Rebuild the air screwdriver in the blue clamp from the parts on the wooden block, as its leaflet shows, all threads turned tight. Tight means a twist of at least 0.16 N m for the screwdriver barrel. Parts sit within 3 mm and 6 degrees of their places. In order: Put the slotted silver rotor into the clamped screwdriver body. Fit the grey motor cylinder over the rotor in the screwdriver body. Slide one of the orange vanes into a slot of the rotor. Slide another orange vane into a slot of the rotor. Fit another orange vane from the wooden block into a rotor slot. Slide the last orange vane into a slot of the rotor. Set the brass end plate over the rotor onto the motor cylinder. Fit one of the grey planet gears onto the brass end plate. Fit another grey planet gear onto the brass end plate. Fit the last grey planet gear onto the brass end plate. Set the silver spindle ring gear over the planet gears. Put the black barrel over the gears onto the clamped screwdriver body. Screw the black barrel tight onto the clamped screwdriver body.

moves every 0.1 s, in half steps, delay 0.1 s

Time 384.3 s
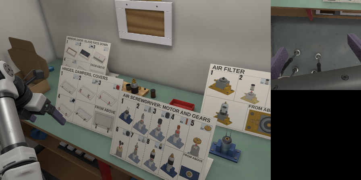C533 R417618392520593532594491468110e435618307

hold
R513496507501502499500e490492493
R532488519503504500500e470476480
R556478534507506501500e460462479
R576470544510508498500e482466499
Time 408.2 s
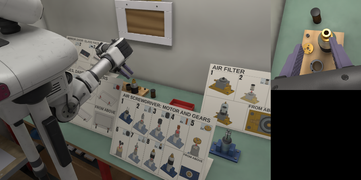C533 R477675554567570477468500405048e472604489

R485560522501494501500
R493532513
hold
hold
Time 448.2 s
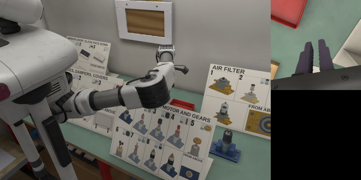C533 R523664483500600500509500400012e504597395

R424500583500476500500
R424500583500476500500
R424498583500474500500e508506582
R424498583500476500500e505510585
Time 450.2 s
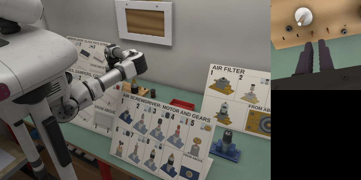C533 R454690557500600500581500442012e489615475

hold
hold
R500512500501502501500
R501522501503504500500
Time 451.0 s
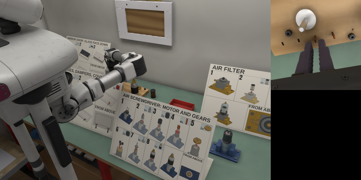C533 R454696558500600500580500440012e489618476

R500504500
hold
R500500500500500500488
R500500500
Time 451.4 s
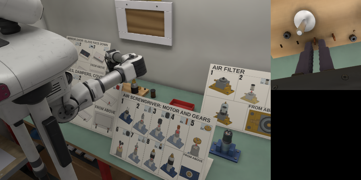C533 R454697558500600500580500440012e489619476

hold
hold
hold
hold
hold
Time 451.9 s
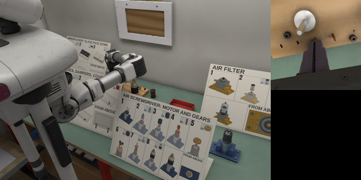C533 R454697558500600500580500440002e489619476

hold
R500478500
R503454497500496500500
R514430485500488500500
R527418471500480500500
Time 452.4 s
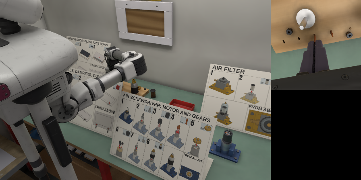C533 R454691557500600500581500442002e489617476

R543414455500476500500
R551418446499474501500
R555422442499474501500
R556424440499474501500
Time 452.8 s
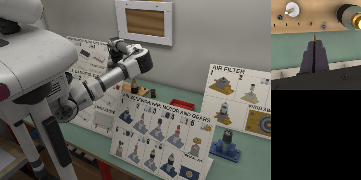C533 R463674548500600501590500457002e495607465

R559432435499474499500
R563440430499474499500
R569456427499474501500e527488416
R574474422499474501500e527502410
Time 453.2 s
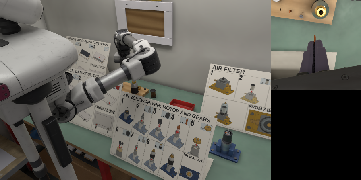C533 R476660534501600501597500475002e502599449

R577490419499472501500
R577496419499472499500
R577500419500474500500
R577502419500474500500
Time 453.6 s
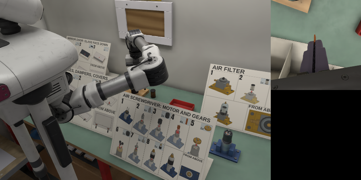C533 R492657517500600501600500494002e507600430

R577504419499474501500
R577504419497474500500
R577504419499474499500
R577504419500474500500
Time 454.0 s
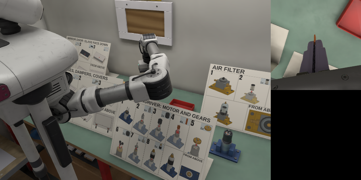C533 R509658500500600500599500513002e508603411

R578504417500474500500
R578506417500474500500
R577506419500474500500
R577504419500474500500
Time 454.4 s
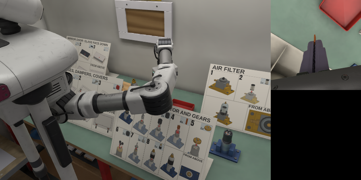C533 R525659482500600500595500532002e506606396

R577504419499472499500
R577504419499472499500
R577506419499474499500
R577506419500474500500
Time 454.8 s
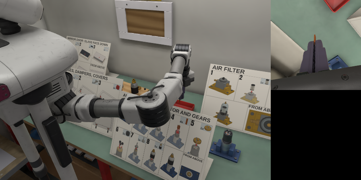C533 R541660465500600500587500550002e503608385

R577504419500474500500
R578504417501474499500
R578504417500472497500
R578506417499472499500
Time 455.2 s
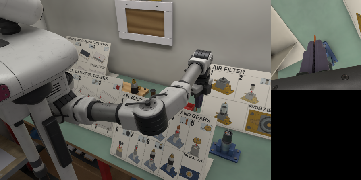C533 R557661448500600500576500565002e500610379

R578506420499474499500
R578508420500474500500
R576508420500474497500
R570512426500476497500
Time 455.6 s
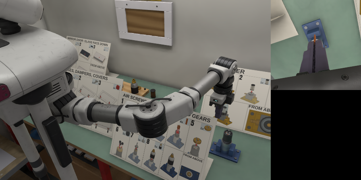C533 R574662430500600500562500579002e500612378

R554520443499482499500
R534528467499488499500
R517522485
hold
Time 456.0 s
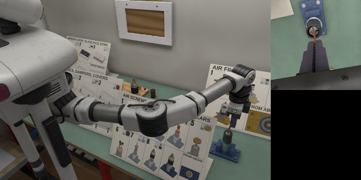C533 R584665420501600500552499585002e502614381

hold
R499514501499500501500
hold
R497514503
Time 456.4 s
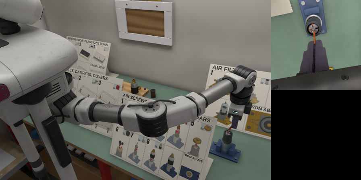C533 R584666419502600500552499585002e502614381

R494522503
R494532503499500504500
R494532503
hold
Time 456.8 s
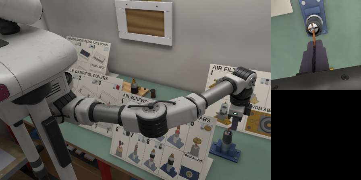C533 R584668419500600500552500585002e502615381

hold
hold
hold
hold
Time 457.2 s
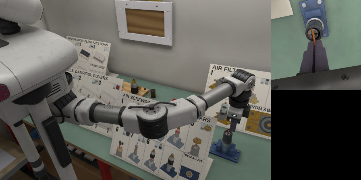C533 R583670420500600500552500585001e502616381

hold
hold
R501500501499496499500
R503502500500492497500
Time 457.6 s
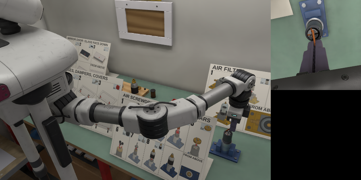C533 R583670420500600500552500585001e502616381

R503504500
R501508499
R500510500
R500510500
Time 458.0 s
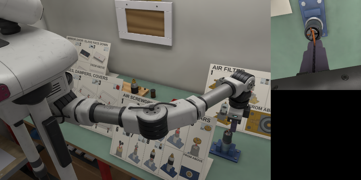C533 R584671420501600500549500587001e502616381

R500500500
hold
hold
hold
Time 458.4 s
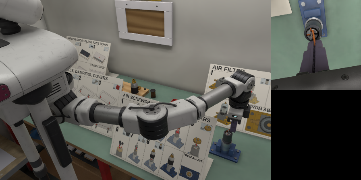C533 R584671420501600500549500587001e502617381

hold
hold
R499500499
hold
R498504496
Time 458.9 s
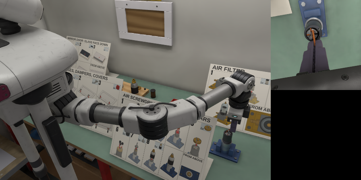C533 R584671420501600500549500587001e502617380

R500508497
R499510499499500501500
R499514499
R500502500500500500500
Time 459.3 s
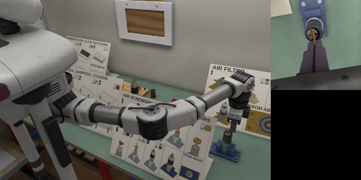C533 R583671420501600500549499587001e502617380

R501500499500500500500
hold
hold
hold
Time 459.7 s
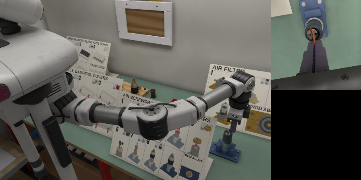C533 R584671420501600500549500587001e502617380

hold
R499500499
R499498499
R500496497
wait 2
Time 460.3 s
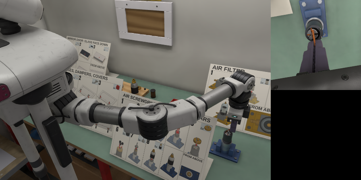C533 R584671420501600500549499587001e502616380

hold
R500500500499496501500
R500500500499488501500
R500504500499486501500
R500508500
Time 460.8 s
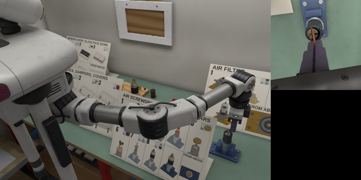C533 R584671420500600500544500590001e502616381

R499512499
R500500500
R501500499
hold
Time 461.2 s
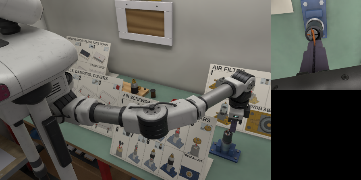C533 R584671420500600500543500590001e502617381

hold
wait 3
R500504497
R500508497500500497500
R500510497
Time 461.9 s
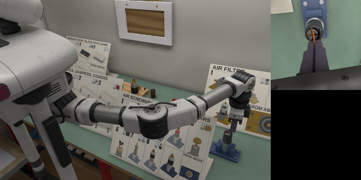C533 R584671420500600500543500590001e502617381

R500514497
R501518499
R500500500500500500500
hold
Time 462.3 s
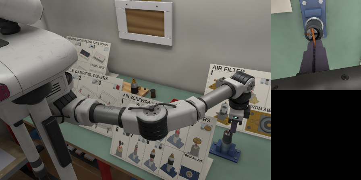C533 R584672420501600500543499590002e502617380

hold
hold
R500500500
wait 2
R499498499
R499496499
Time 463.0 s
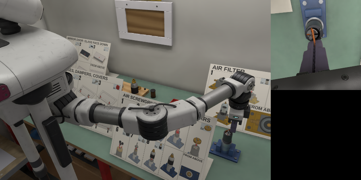C533 R584671420501600500543499590001e502617380

hold
R501496499
hold
hold
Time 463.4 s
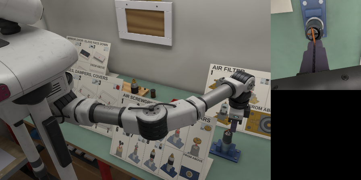C533 R584671420501600501543499590001e502617380

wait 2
R497502500499502501500
R496504499497506503500
R499506499
R500510497
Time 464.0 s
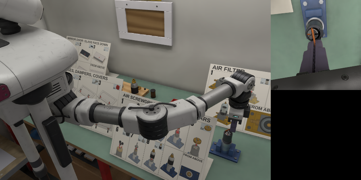C533 R583671420500600500545500589001e502616380

R500512497
R499512499
R500500500
hold
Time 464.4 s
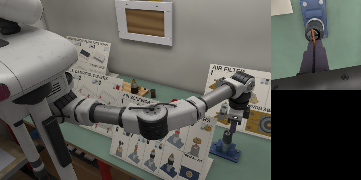C533 R583672420500600500545500589001e502617381

hold
hold
R500500497
hold
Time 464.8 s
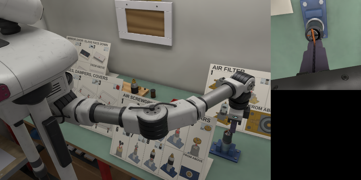C533 R583672420500600500545500589001e502617381

hold
R500500497500502497500
R500502497
R500506497
R500512497
R500516497
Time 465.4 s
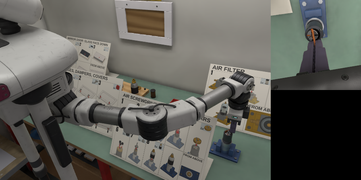C533 R583672420501600500546499589001e502617380

R500518497
R501500499
R500496497
hold
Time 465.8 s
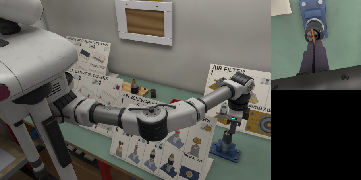C533 R584673420501600500546499589002e502617380

hold
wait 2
R497496497
R497494497
hold
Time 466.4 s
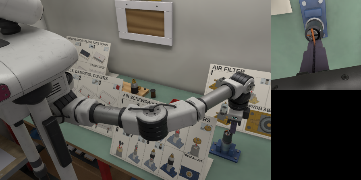C533 R584672420501600500546499589002e502617380

R500496497
hold
hold
hold
R500500497500504503500
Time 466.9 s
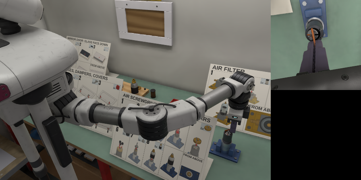C533 R583672419501600500546499589001e502617380

R500502497500508503500
R500506497
R500510497500504500500
R499512499
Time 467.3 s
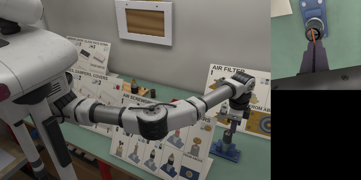C533 R584672419500600500549500587001e502617380

R499512499
hold
R501500499
hold
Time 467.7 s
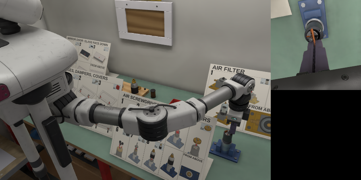C533 R583673420500600501550499586001e502618380

hold
R499500499
hold
hold
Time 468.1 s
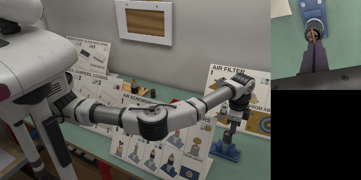C533 R584673419500600501550499586001e502618380

hold
R500502497
R500506497497498500500
R500510497
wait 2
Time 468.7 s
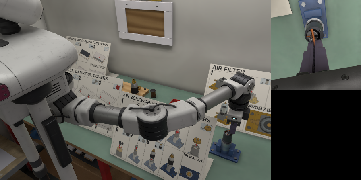C533 R584673420500600500550500587002e502617380

hold
R500502497
R500496497
R500494497
hold
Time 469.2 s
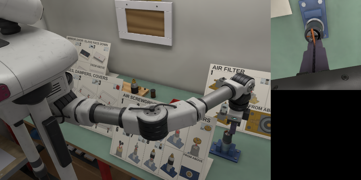C533 R584673419500600500550500587002e502617380

hold
hold
hold
R497500500500504500500
R496502499500506500500
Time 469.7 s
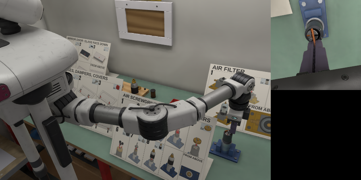C533 R584673419500600500550500587002e502617380

R497504500500506500500
R499506499
R499508499
R499508499
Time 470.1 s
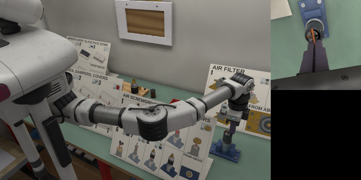C533 R583673420501600500553500585002e502617380

R500500500
hold
hold
hold
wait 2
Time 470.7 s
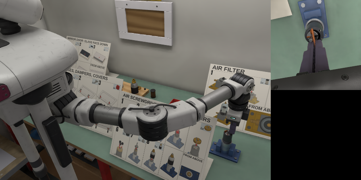C533 R583673420501600500553500585002e502617380

R499500499
R499502499
R499504499501498501500
R499506499
R499508499
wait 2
R499502499
R499496499
